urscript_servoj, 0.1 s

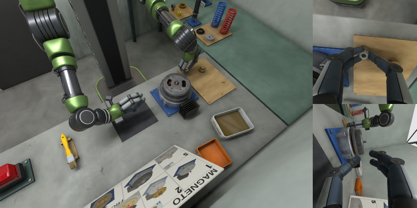R joints 11 25 43 51 -85 -110, 571 -87 101, 4 100 4, 6 -4 100, 20, tips 0 -19 145, 12 18 147, -12 19 147. L joints -7 5 86 -40 -95 -86, 493 243 26, 0 0 -100, 0 100 0, 10, tips 0 14 144, 12 -14 146, -12 -13 146. Torso joints 717. Base. Camera 884 -219 665, -40 28 -87, 54 84 1
servoj([0.1873, 0.4287, 0.7580, 0.8972, -1.4842, -1.9127]) # right
rq_move(215) # right
set_thumb([0.000, -0.019, 0.145]) # right
set_index([0.012, 0.018, 0.147]) # right
set_middle([-0.012, 0.019, 0.147]) # right
servoj([-0.1148, 0.0950, 1.4927, -0.6939, -1.6613, -1.4940]) # left
rq_move(234) # left
set_thumb([0.000, 0.014, 0.144]) # left
set_index([0.012, -0.014, 0.146]) # left
set_middle([-0.012, -0.013, 0.146]) # left
set_torso([0.717])
set_base([0.000, 0.000, 0.0000])

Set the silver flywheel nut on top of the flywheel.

servoj([0.1871, 0.4176, 0.7914, 0.8960, -1.4977, -1.8963]) # right
set_index([0.012, 0.018, 0.146]) # right
servoj([-0.1146, 0.0932, 1.5093, -0.6949, -1.6720, -1.5035]) # left
rq_move(255) # left
set_thumb([0.000, 0.008, 0.142]) # left
set_index([0.012, -0.009, 0.144]) # left
set_middle([-0.012, -0.007, 0.144]) # left
set_torso([0.738])
set_base([0.000, 0.000, -0.0006])
